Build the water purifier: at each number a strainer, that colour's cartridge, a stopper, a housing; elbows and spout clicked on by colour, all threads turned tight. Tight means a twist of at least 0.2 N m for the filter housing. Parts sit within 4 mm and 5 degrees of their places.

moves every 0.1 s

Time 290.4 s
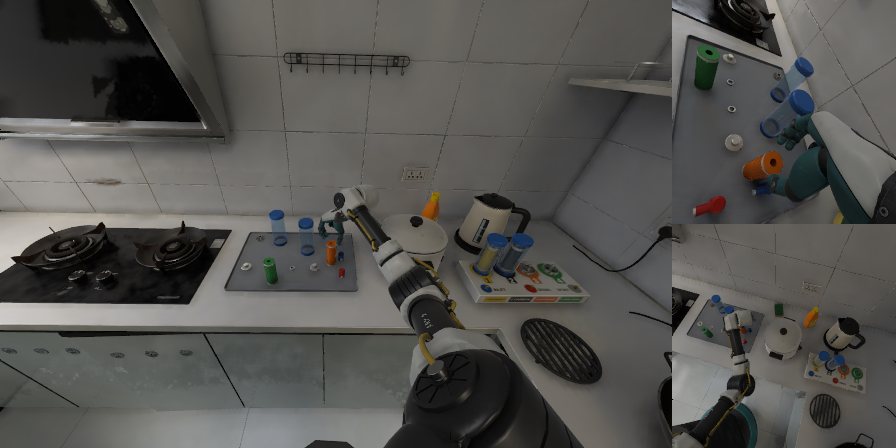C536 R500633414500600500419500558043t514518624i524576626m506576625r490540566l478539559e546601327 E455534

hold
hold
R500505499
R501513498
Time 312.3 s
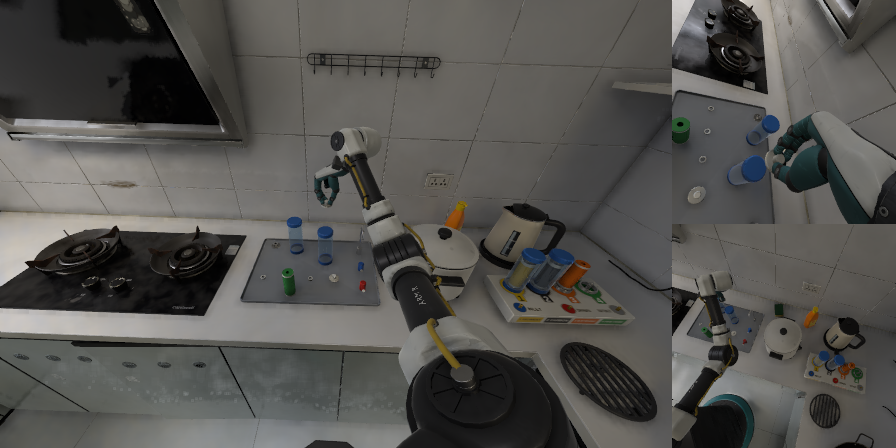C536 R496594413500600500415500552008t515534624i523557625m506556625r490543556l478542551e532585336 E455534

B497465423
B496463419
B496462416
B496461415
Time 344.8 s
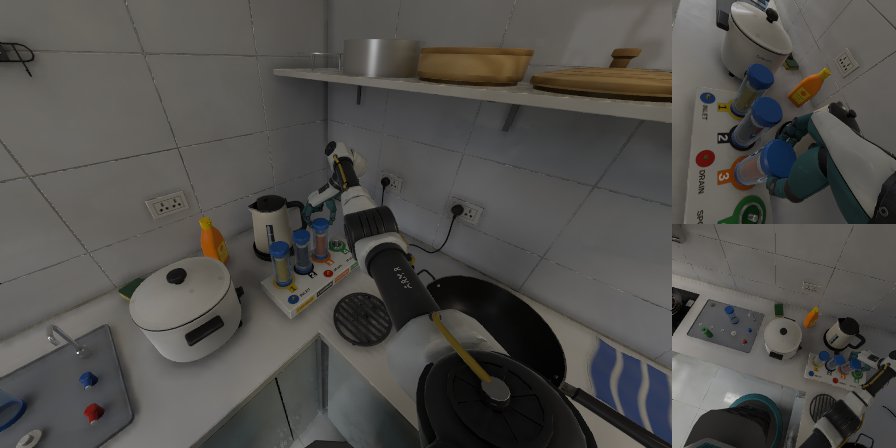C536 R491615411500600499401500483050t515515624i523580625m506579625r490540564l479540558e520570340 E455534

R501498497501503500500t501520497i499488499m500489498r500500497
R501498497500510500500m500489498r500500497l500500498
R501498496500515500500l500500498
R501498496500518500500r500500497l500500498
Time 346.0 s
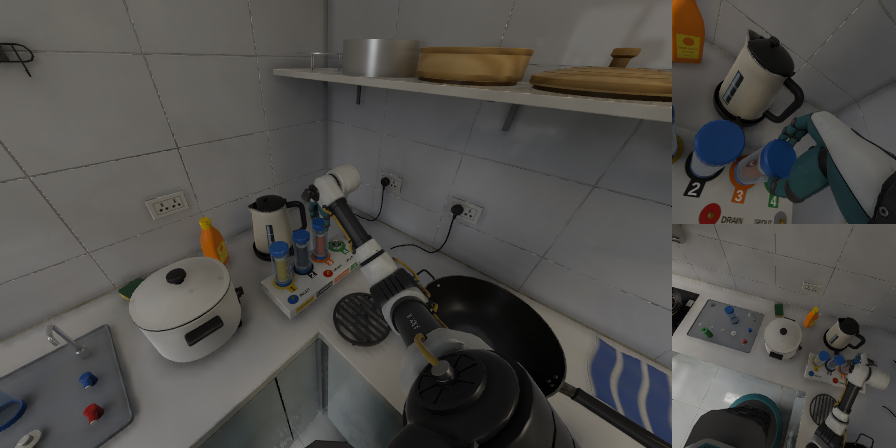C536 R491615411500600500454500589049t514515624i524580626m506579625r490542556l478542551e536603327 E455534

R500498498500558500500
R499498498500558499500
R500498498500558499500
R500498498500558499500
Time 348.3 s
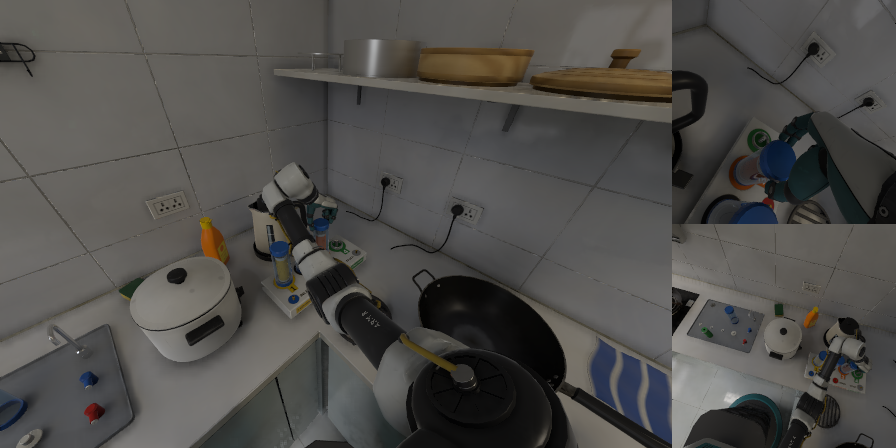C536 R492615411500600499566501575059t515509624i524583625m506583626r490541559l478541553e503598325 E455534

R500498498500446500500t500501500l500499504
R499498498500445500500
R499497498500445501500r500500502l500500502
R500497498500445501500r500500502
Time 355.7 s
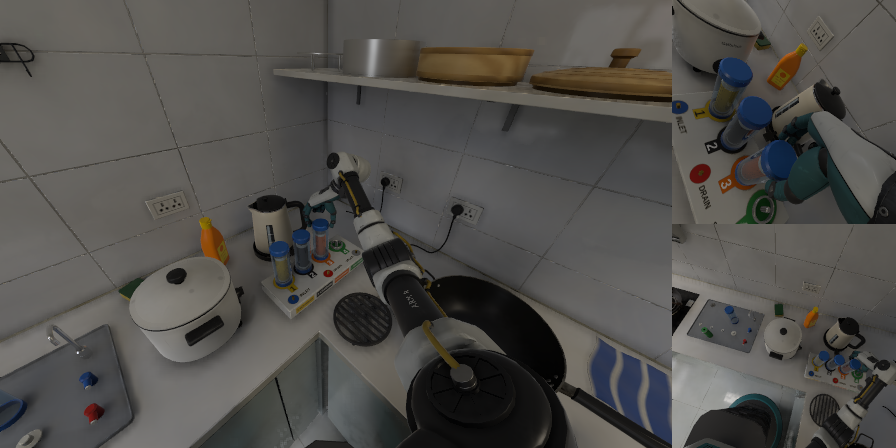C536 R491615411501600499401501514058t515510624i524583626m507583626r490540566l478539560e531588336 E455534

R500498498500500500500
hold
hold
R500498498
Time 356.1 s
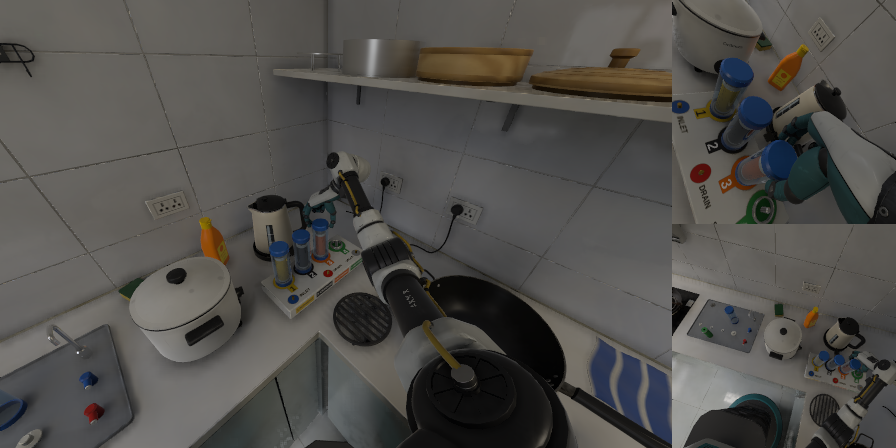C536 R491615411501600499401501514058t515510624i524583626m507583626r490540566l478539560e530588336 E455534

R500498498500498500500t500505500i500495500m500494500
R501498498500491500500
R501498499500485500500
R501498498500481500500t500502500i500499500m500498499
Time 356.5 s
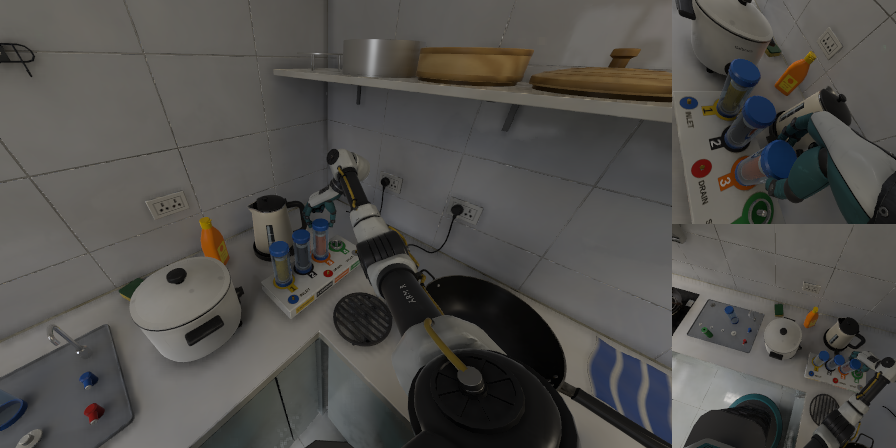C536 R491615411500600499400500501052t516513625i524581626m506580626r490540566l478539560e527584337 E455534

R501498498500481500500t500510499i499495499m500495498r500500498l501501498
R500498497500484500500t500517498i499491499m500491498r500500497
R500497496501490500500t500520497i499490499m500489498l501500497
R500497496501496500500t500520497i499488499m500488498r500500497l501500497
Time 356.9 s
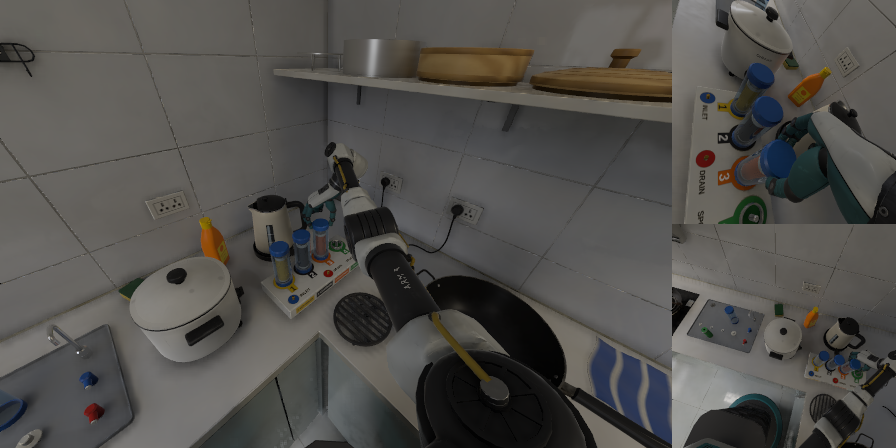C536 R491615411500600499401500483050t516514625i524579625m506579625r490540563l479539557e520571340 E455534

Rt500521496r500500497
R501498497500505500500l500500498
R501498497500511500500r500500497l500500498
R501498497500516500500
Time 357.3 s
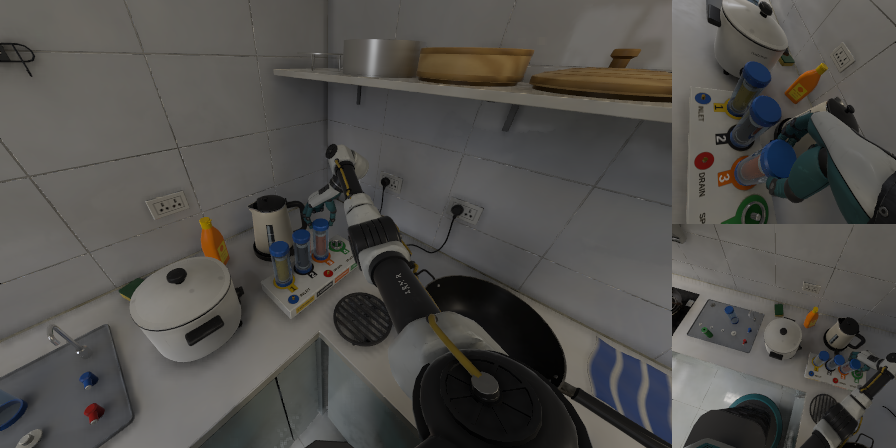C536 R491615411500600499400500492050t515515624i524579626m507579626r490540560l479539554e522576339 E455534

R501498497500519500500r500501497l500501498
R501498497500526499500
R500498497501534499500
R500498497501541500500r500501498l500501498
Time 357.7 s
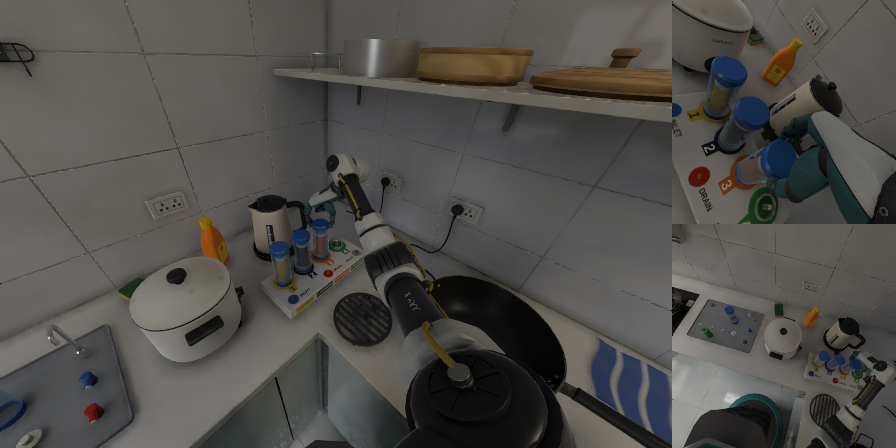C536 R491615411501600500404501528050t514515624i524579626m507579626r490541558l479540553e532590335 E455534

R500498497501546500500
R500498497500551500500
R500498497500555500500r499501499l500501499
R500498498500556500500
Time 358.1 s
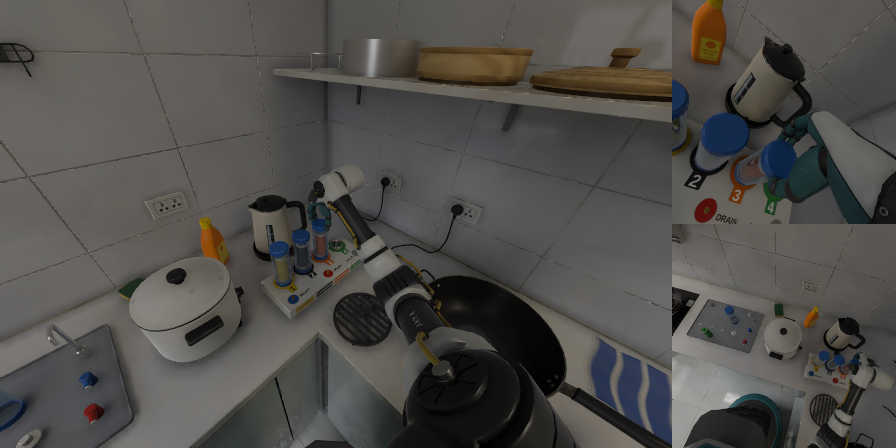C536 R491616411500600500442500582050t514515624i524579626m507580626r490542556l478542551e538601328 E455534

R500498498500557499500
R500498498500558499500
R500498498500558499500
R500498498500557499500
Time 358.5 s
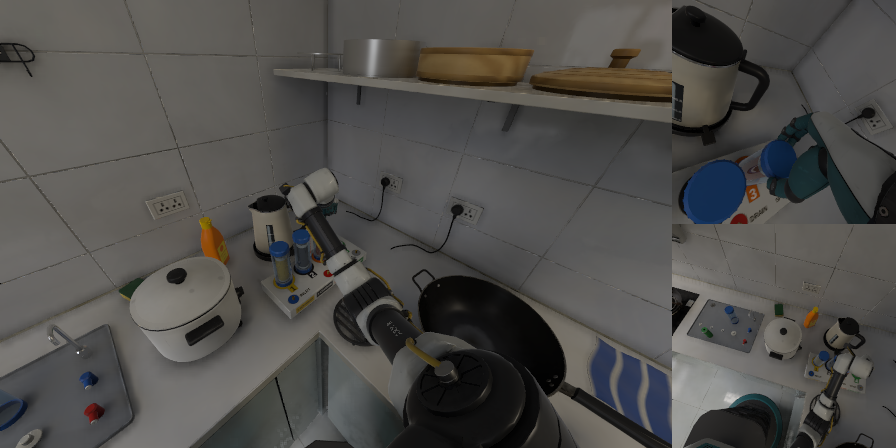C536 R491616411499600500514500599050t515515624i525579626m507579626r490542556l478542551e522607324 E455534

R501498498499557499500t503520496m499488497r500501500
R500498498499556499500
R500498498500553499500
R500497498500550499500
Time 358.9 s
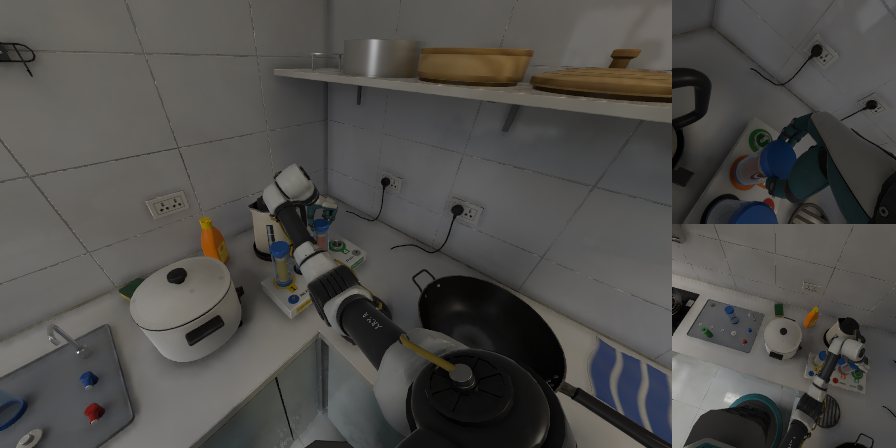C536 R491616411500600500575500566050t516514624i524579626m506578625r490543556l478542551e504599325 E455534

R500497498500542499500
R500497498500534499500
R501497498500522500500
hold
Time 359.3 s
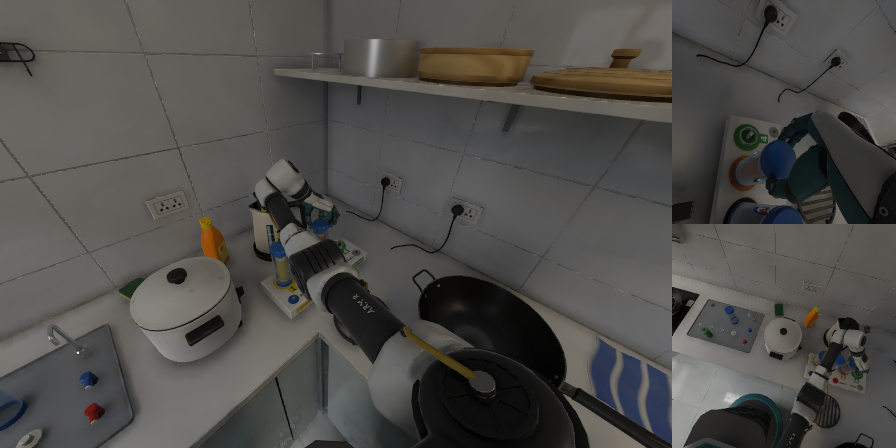C536 R491616411500600499595500531050t516514624i524579626m506578625r490543556l478542551e495584329 E455534

Rt501522496m500490497
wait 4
R501496498
Rt500521497
hold
hold
R501496498t500515498i499494499m500494499
Rt500504500i500499500m500499500
R501496498500498500500t500499500i500502500m500502500
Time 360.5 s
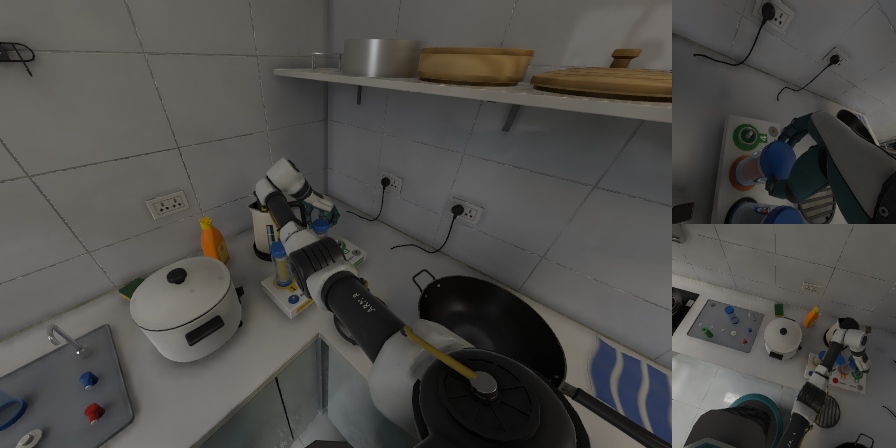C536 R491616411500600499595500530051t515512625i524579626m506579626r490543556l478542551e495583329 E455534

R501497498500495500500t500497500i500504500m500504500
R501497498500486500500t500497500i500504500
R501498498500475500500m500503500
R500499498500463500500
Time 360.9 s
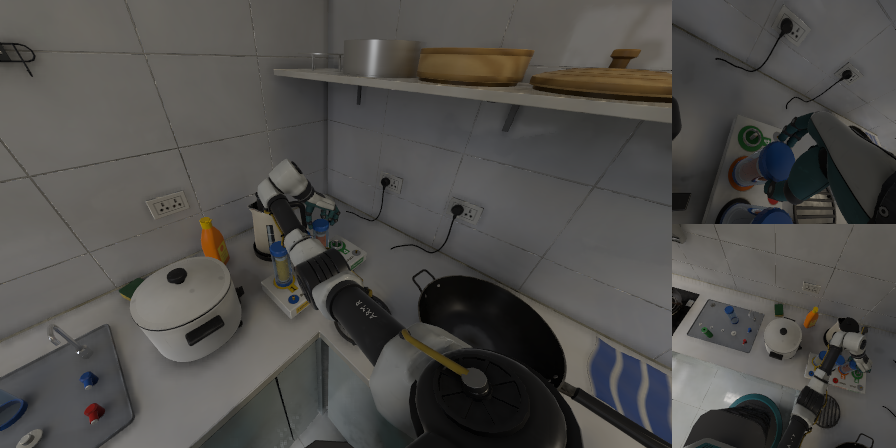C536 R492615411500600499586500551059t516509625i524583626m506582626r490543556l478542551e498589328 E455534

R500499498500454500500
R500499498500448500500
R500498498500446500500t500501500r500500503l500499501
R500497498500445501500r500499504l501498505
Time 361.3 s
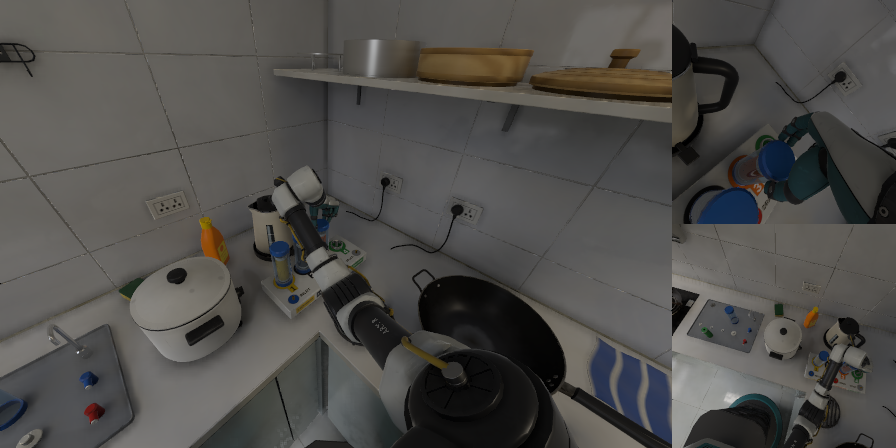C536 R492616411501600499535501594059t516509625i524583626m506583626r490543557l478542551e511604324 E455534

R499497498500445501500r500498507l501497505
R500497498500445501500t499501500r500499504l501498506
R499498498500445501500r500500503l500500503
R500498498500445501500r500500502l500500503
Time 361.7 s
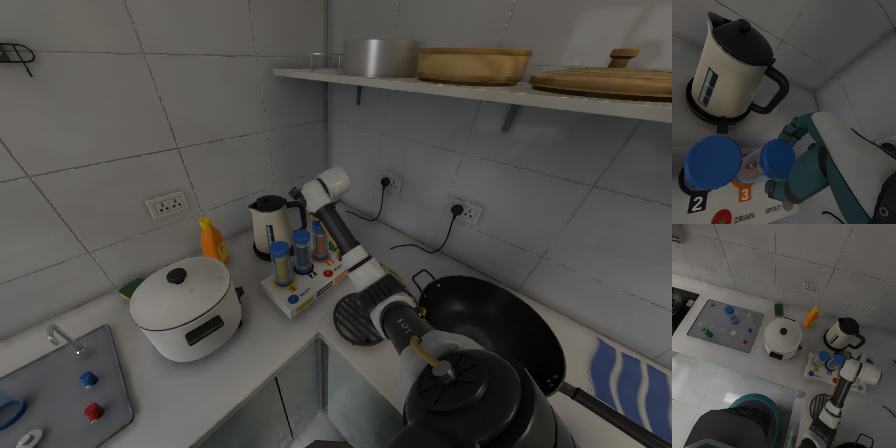C536 R491615411501600499464501593058t515510625i524583626m506583626r490542563l478539557e530606326 E455534

R500498498499445501500r500500502
R500498499499446501500
R500497499499447501500m501500500r500499501l501500501
R500497499500451501500r500499501
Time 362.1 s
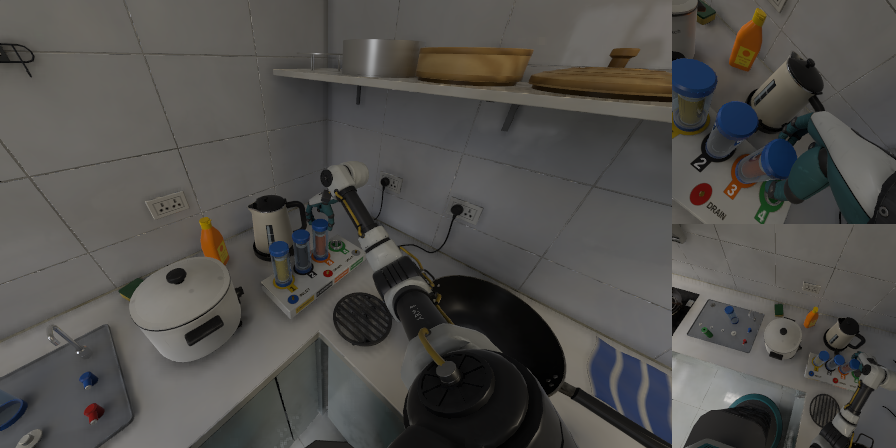C536 R491616411501600499412502547058t515510625i524584626m506583626r490541565l479539559e537597331 E455534

R500497499500456501500
R500498498500469501500
Rr500500501
hold
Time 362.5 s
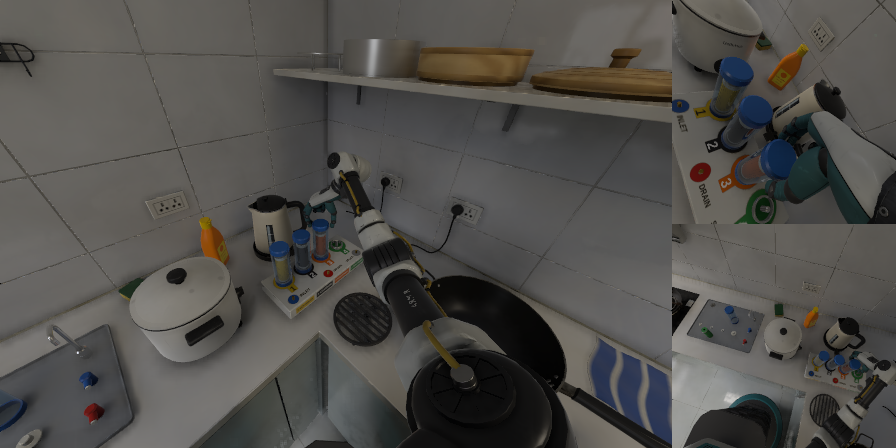C536 R491615411500600499401501514058t515510625i524583626m507583626r490541566l479539559e531588336 E455534

R500498498500500500500
hold
hold
R500498498500494500500t500505500i500495500m500495500
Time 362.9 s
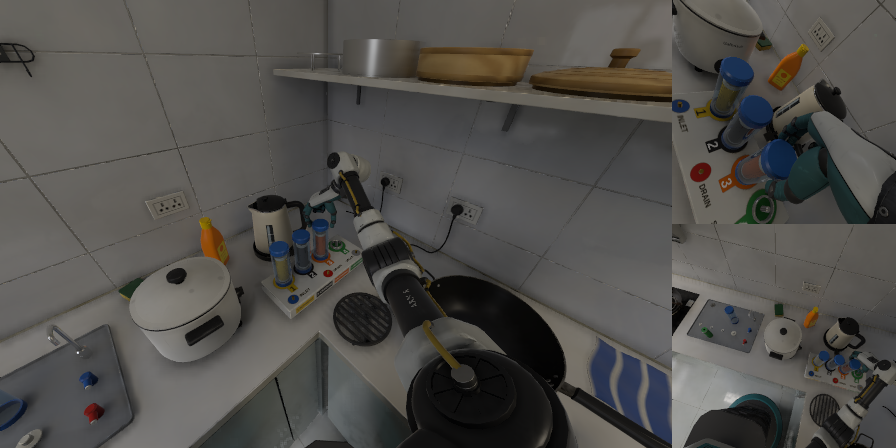C536 R491616411500600499401501514058t515510625i524583626m507583626r490541566l479539560e531588336 E455534

R500497498500487500500
R500497498500482500500m500499500
R501498498500482500500t500499500i499500500m500499500
R501498497500483500500t500507499i499496499m500496499r500500499l500500499
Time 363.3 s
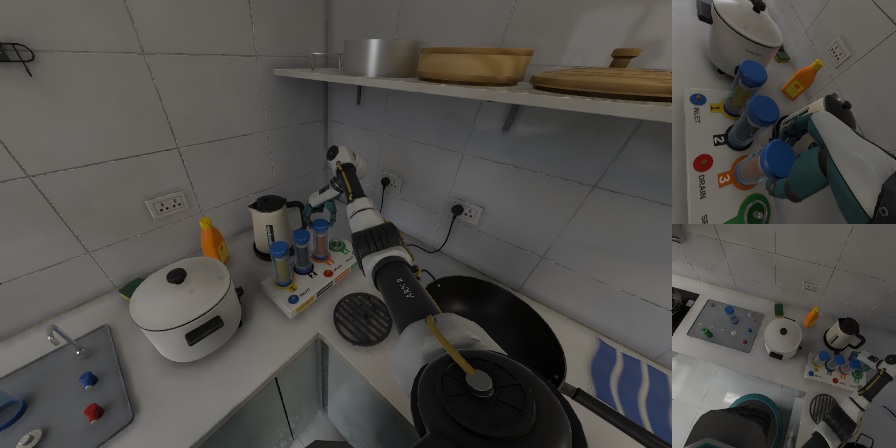C536 R491616411500600499400500492054t515513625i524582626m506582626r490541566l479539559e524579339 E455534

R501498497500488500500t500515498i499492499m500491498r500500497l500500497
R500497496501493500500t501521496i499489498m500489497
R500497496501498500500t501519497i499489499r500500497
R501498496501502500500t501520497i499488499m500489498r500500497l501501498
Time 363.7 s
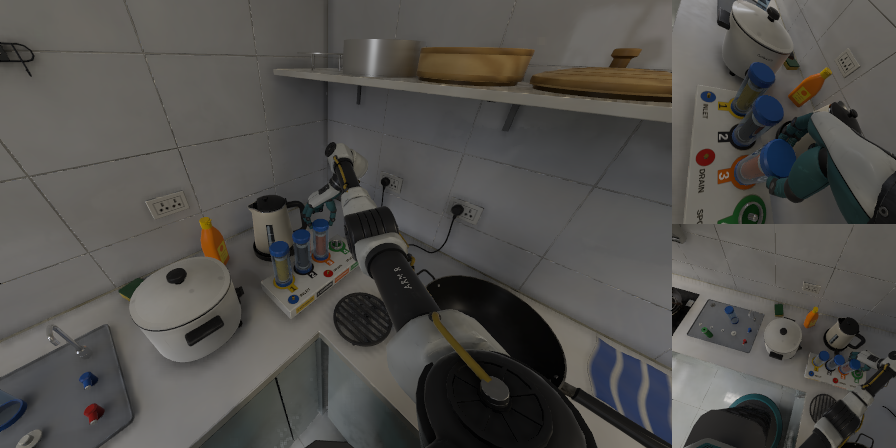C536 R491616411500600499401500483050t515515624i524580625m506580625r490540563l479539557e520570340 E455534

R501497497500508500500l501501498
R501497497500514500500r500500497l501501498
R501498496500517500500t502520496r500500497l500500498
R501498496500522500500
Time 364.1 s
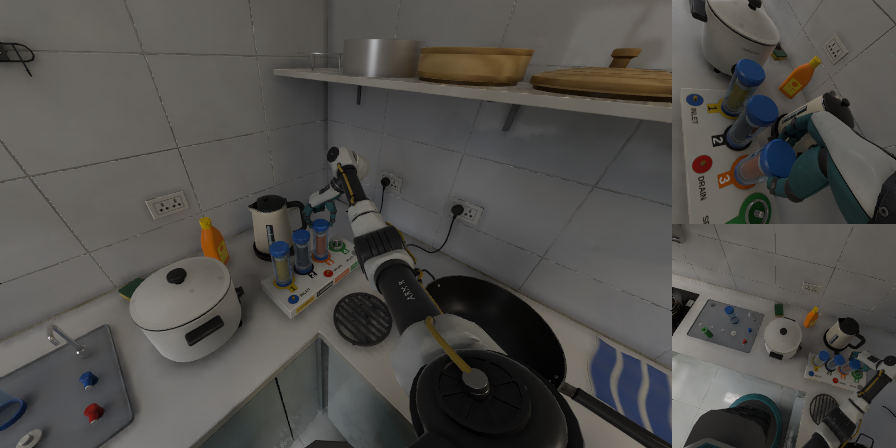C536 R491616411500600499400500501050t514515624i524580626m506580626r490540559l479540554e526581338 E455534

R500498497500529499500r500501497l500500498
R500498497500536500500
R500498497500542500500
R500498497501548500500t504520496r500501499l500501499
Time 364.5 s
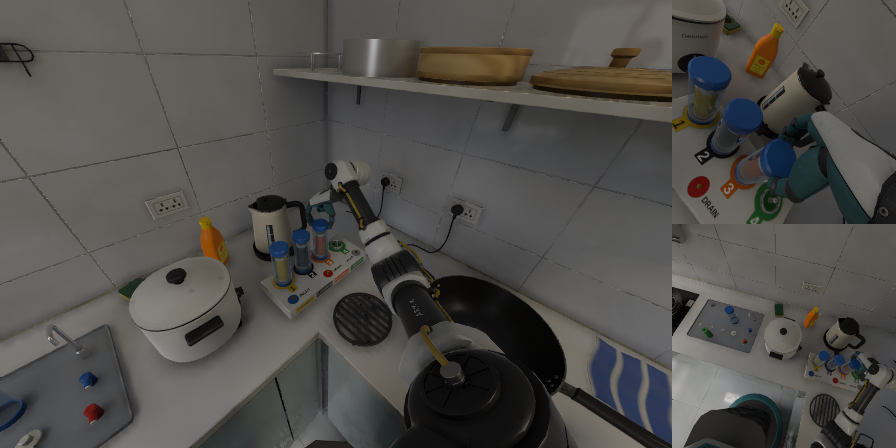C536 R491616411500600499412501547050t514515624i524580626m506580626r490541557l479540552e536594333 E455534

R500498497500553499500
R499498497500556500500
R499498498500557500500r499501499l500501499
R499498498501557499500
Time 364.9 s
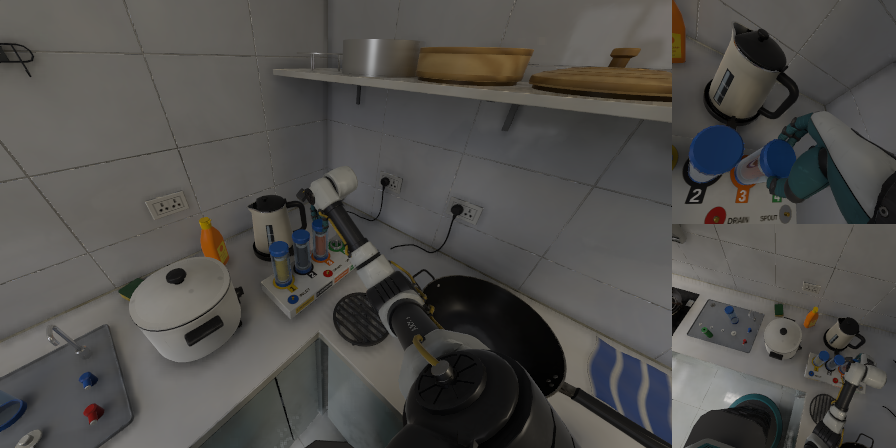C536 R491616411499600499465501594050t515515624i524580626m506580626r490542556l478542551e534604327 E455534

R500498498500557499500
R500498498500557499500
R500497499500558499500
R499497499500557499500
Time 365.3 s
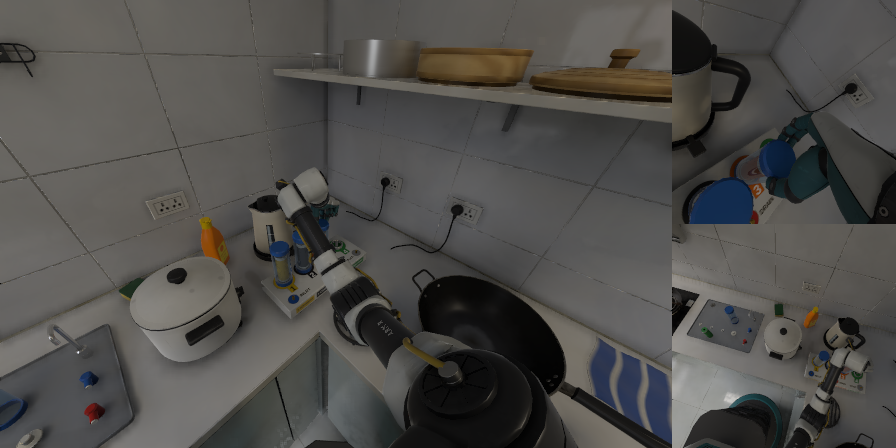C536 R491616411499600500539501592050t516514624i524580626m506579625r490543556l478542551e515606324 E455534

R500497499499555499500
R500497499499552499500
R500497499500547498500
R500497498500539498500
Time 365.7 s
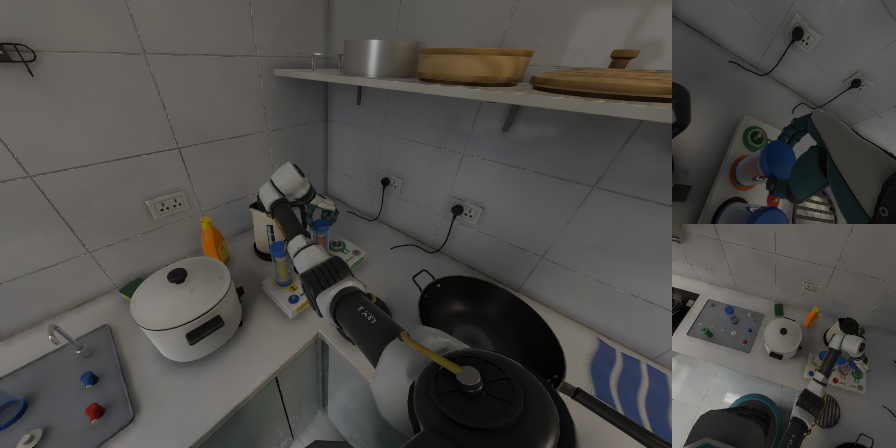C536 R492616411500600500587500549050t515514624i524578626m506578625r490543556l478542551e500593327 E455534

R500497498500530499500
R500497498500517500500
hold
hold
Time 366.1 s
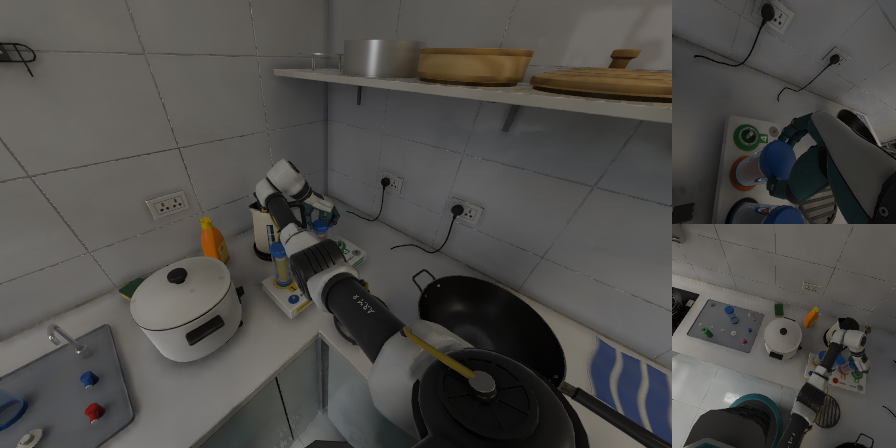C536 R491616411500600500595500530050t514514624i524578626m506578625r490543556l478542551e495584329 E455534

R501497498499500499500t504521497i499492499m500492498
Rt502510499i499496499m500496499
R500497499t499500500i500501500m500501500
R500497499499498500500t500498500i500502500m500503500
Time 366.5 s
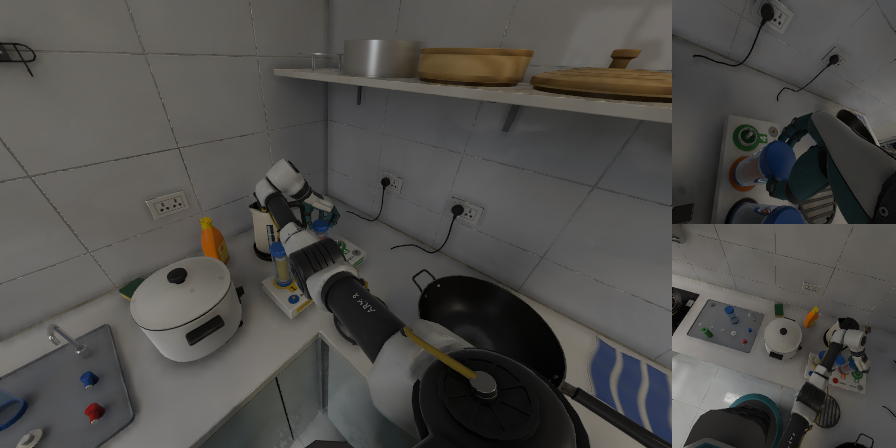C536 R491616411501600500595500530052t514512624i524579625m506579625r490543556l478542551e495583329 E455534

R500497498500495500500t500496500i500504500m500504500
R500497498500486500500
R500498497500475500500
R500498497499462500500t501500500m500501500r500499502l500499501
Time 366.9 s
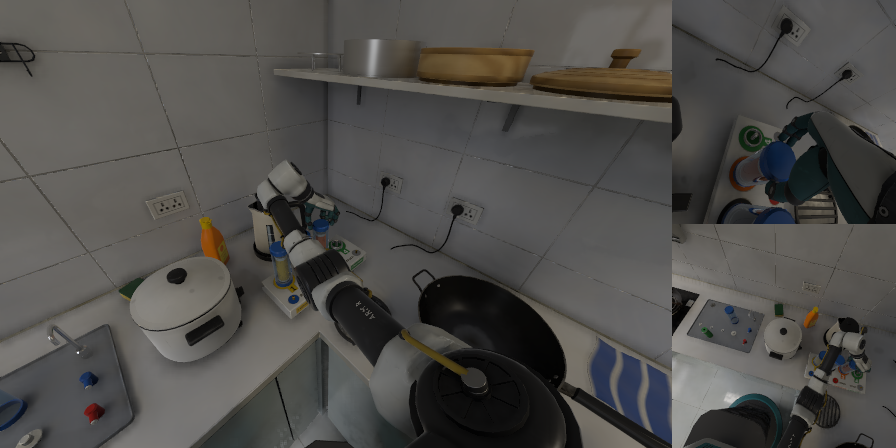C536 R491616411500600500586500551059t514509624i524583625m506583625r490543556l478542551e497590327 E455534

R501498497499453500500t501501500r501497503l501498505
R500498498500448500500r500498506l500499503
R500497499500446500500t500501500r500499504l501498506
R499498498500445501500t500501500r500500503
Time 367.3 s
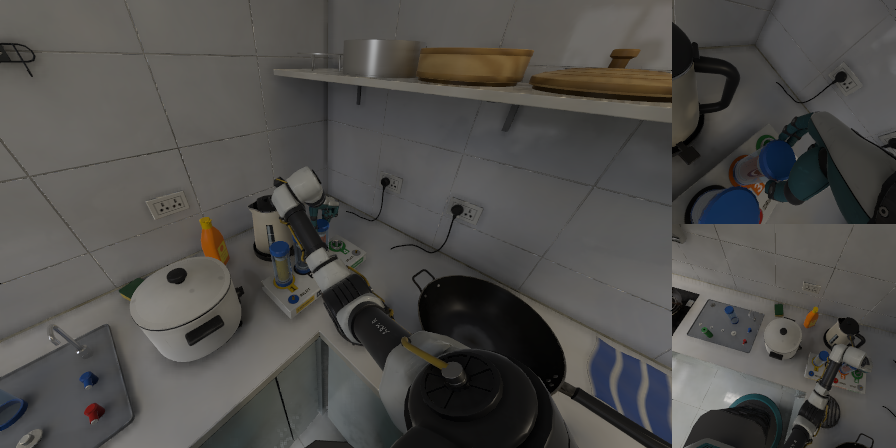C536 R491616411501600499535501594058t515510624i524583625m506583625r490540561l478540556e511604324 E455534

R500497498500445501500r500500502
R500498498500445501500r500500502
R500497499500446500500r500500502l500500502
R499497499500446501500r500500502
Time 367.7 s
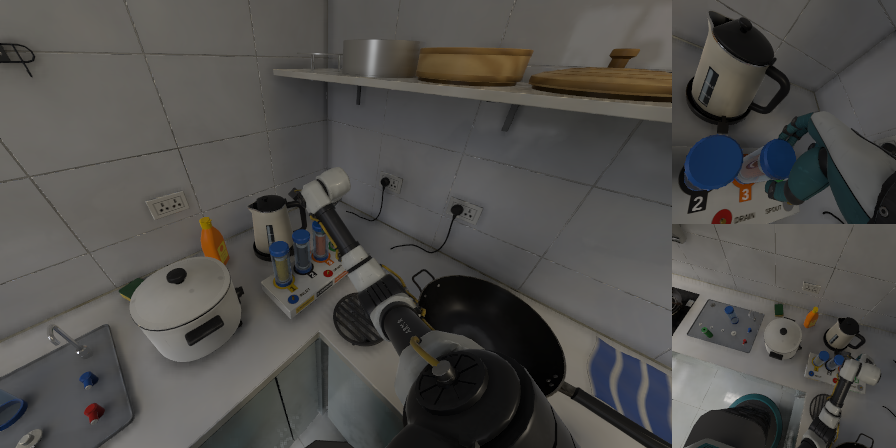C536 R491616411502600500464501593058t515510624i524583625m506583625r490540564l478539559e530606326 E455534

R499497499499445501500r500500502
R500497499499446501500r500500502
R500497499499447501500
R501498499499451502500
